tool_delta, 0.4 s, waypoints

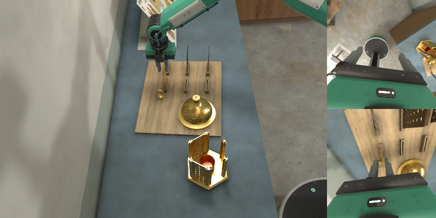R -93 900 876, 0 100 -1, 99 0 -12, 20. L 302 626 90, 0 100 0, -65 0 76, 110. Base. Camera 1026, -8 80 59, 99 10 0

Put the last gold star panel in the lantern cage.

R499500503500500500500 L500499500500500500500 B500500500
